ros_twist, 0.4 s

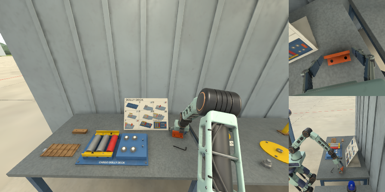R 650 -157 24, 43 -8 -90, -19 -98 0, 112. Base. Camera 12 135 663, 91 0 -41, 0 -100 0

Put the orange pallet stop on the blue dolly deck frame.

twist: {linear: {x: 0.000, y: 0.000, z: -0.002}, angular: {x: 0.00, y: 0.00, z: 0.00}}
gripper: {position: 0.061}
cmd_vel: {linear: {x: 0.000, y: 0.000}, angular: {z: 0.000}}
